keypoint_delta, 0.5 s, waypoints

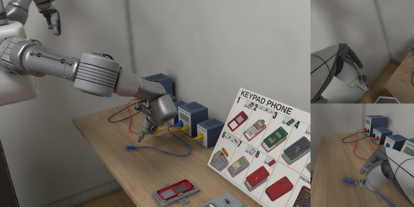R -105 611 1159, -52 85 10, 17 -1 98, 8, tips 16 33 134, 17 68 136, 6 47 80, -11 44 71. L -455 238 1481, 8 100 -3, 12 -4 -99, 10, tips 17 -32 122, 18 -69 123, 7 -47 80, -11 -43 71. Base. Camera 670, -3 38 92, 100 8 0

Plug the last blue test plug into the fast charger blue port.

R457539501505502510507503501t500499500i500500500m500500499r500500499 L500500500499500504500500495t500501500i500500500m500500500r500500500 B500500500
